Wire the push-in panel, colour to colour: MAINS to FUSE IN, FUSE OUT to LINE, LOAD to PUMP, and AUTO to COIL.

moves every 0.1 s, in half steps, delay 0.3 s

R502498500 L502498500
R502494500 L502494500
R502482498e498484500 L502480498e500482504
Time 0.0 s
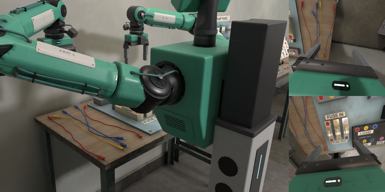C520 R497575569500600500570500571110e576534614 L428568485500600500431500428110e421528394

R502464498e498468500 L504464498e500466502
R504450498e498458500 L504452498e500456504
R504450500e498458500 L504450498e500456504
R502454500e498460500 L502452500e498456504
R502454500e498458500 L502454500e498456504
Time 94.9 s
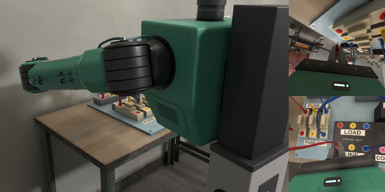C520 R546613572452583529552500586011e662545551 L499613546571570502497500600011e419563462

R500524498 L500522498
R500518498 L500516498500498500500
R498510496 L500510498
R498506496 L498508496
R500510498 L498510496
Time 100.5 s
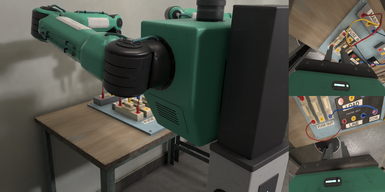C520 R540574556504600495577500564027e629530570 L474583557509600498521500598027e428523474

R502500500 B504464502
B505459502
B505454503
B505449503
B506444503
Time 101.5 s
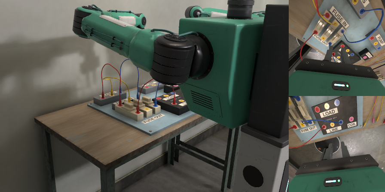C520 R569574584504600495576500565027e658530600 L503583584509600499519500598027e458523501

B508428504
B508427504
B508427504
B508427504
B508428504
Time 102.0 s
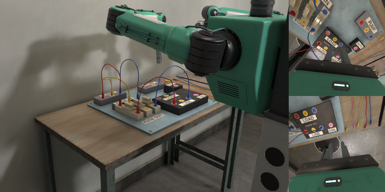C520 R595574610504600495575500566027e683530627 L528583609509600499518500598027e485523525

B508430503
B508433503
B508436503
B507439504
B506444503
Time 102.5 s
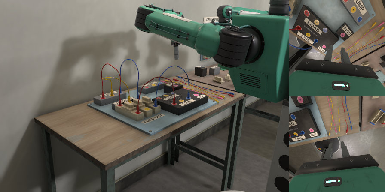C520 R621574637504600495574500567027e709530655 L554583635509600499516500599027e512523551

B505449503
B505453502
B505458502
B504464502
B503471502
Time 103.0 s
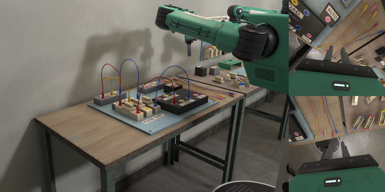C520 R641574660504600495573500568027e729530679 L575583657508600499515500599027e534523572

B503477501
B502484501
B501491501
hold
hold
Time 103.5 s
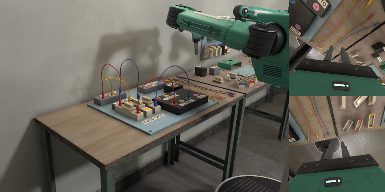C520 R653574673504600495573500569027e741530692 L587583669508600499514500599027e546523584

hold
hold
hold
R492514479498502498500 L485514507501502506500
R482528458493506493500 L466530515503504512500
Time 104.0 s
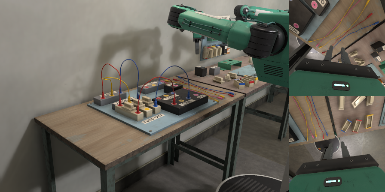C520 R654574674504600496573500569027e742530694 L588583671509600499514500599027e548523585

R472542441487510489500 L452542519504508521500
R469550430482516484500 L446548520505510529500
R469552426478518482500 L443548522507512533500
R469550426476518481500e433526509 L446544520509512533500e514506516
R470550424474518483500 L444544520509512531500e514506516
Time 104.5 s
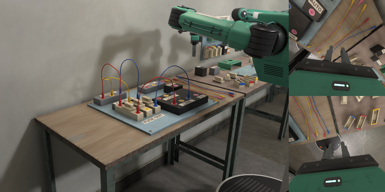C520 R651580667509599490575500566027e736532696 L582589674500600500517500598027e549524587

R470548424475518485529 L443542522511510531529e514508516
R470548424475518485500 L445542524511510531500
R469548426473518487500 L447542525511512531500
R469548426473518487500 L447542525511512531500
R469548426473518489500 L449542527513510532500
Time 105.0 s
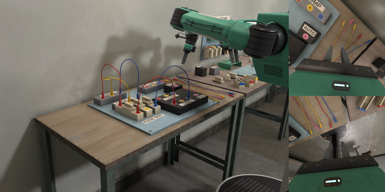C520 R643594648521592466585500552035e718540698 L567602680471595508527500596030e552526591

R469548426473518489500 L451542527513510532500
R469548428473518489500e465558488 L451542527513512530500e518528520
R469546428471518491500e467558485 L453542527515512530500
R469544430473516493500 L459544526515510528500e515550514
R474538443480512496500e485538490 L470546519510506519500e509566507
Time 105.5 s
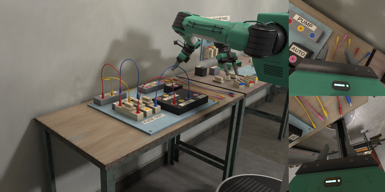C520 R635607629524577441593500537056e706555697 L553613688447582521537500593056e556532595

R480528458488508497500e479538486 L481542510e508558505
R488514477 L492524503502502504500
hold
R500498498
hold
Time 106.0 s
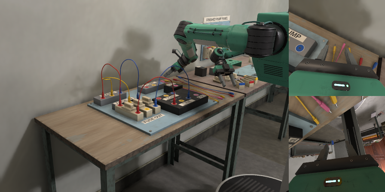C520 R628618613520562424597500526056e699568693 L543626694434568532544500590056e559543598

L498498496
hold
R500498498 L496506498500498498471
L490522499
L486536499
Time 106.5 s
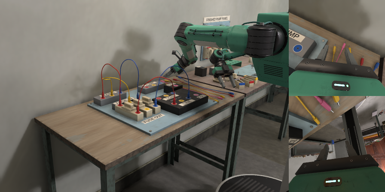C520 R627619612520562424597500525056e699569692 L543627695433567533544500590056e559544598

L484540498
L486534499
L492528497
L496524498
L500524498
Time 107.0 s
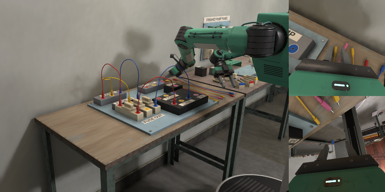C520 R627619612520562424597500525056e699569692 L540634695434568532544500590027e560549598

L500518498
hold
hold
L502506496500500500473
hold
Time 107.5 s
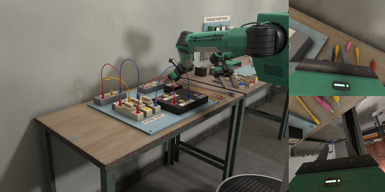C520 R627619612520562424597500525056e699569692 L539640695434567532544500590027e562555598

L502506498500500498500
hold
hold
hold
R490504501 L502490498498500496500
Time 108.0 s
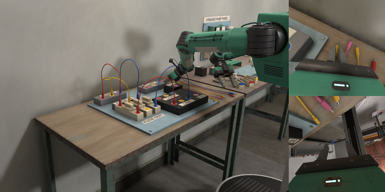C520 R627619612520562424597500525056e699569692 L539640695433567532543500590011e562555598

R479508506 L502474498497500492500
R469512507 L500468496492498483500
R465514506 L505474492489498475500
R463516508 L505478492487498470500
R461516510 L507480495487498470500
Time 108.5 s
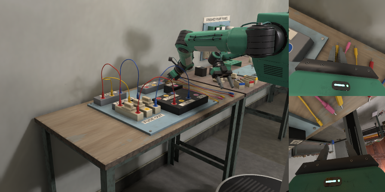C520 R624620613520562424597500525056e697570692 L539637695436570531543500590011e561553598

R461516510 L509482495487498470500
R465514508 L507482493487498472500
R475510505 L507482493490498477500
R486506503 L507484495494498483500
R494502501 L504490496497498492500
